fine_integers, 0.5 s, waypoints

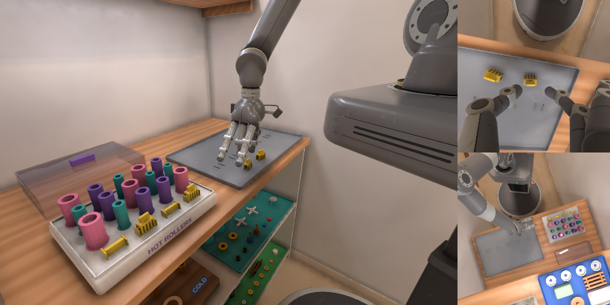R 463 113 78, -3 6 -100, -51 86 6, 44, tips 0 -35 175, 30 122 159, 0 33 178, -30 125 157. Base. Camera -97 494 392, 79 -44 -43, -49 -87 -2
46346,11274,7833,8351,-30167,-941,4411,0,-3490,17550,3034,12243,15906,0,3250,17813,-3034,12479,15696,0,0,0

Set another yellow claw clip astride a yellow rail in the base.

46660,10699,7237,8363,-30137,-813,4399,0,-3455,17545,3034,12539,15618,0,3299,17781,-3034,12407,15673,23,4,5
